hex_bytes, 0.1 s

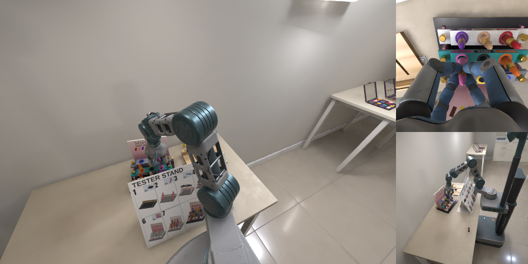R -210 625 517, -3 99 14, -84 -10 54, 11, tips 0 -14 157, 15 0 157, 0 15 157, -15 0 157. Base. Camera 758, 0 63 78, 100 0 0

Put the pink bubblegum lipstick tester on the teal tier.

8037FD81F800800800FFF800800800800800800800800800800800800800800800
